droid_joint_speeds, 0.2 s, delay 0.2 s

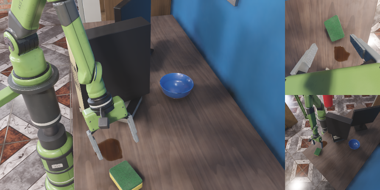R joints 6 34 128 20 -3 7, 394 -48 120, 34 -5 -94, -51 -85 -14, 104. Camera 733 -436 740, -42 64 -64, 84 54 0

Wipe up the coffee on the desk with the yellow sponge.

[-0.04, 0.22, -0.08, 0.31, -0.28, -0.32, 0.00]
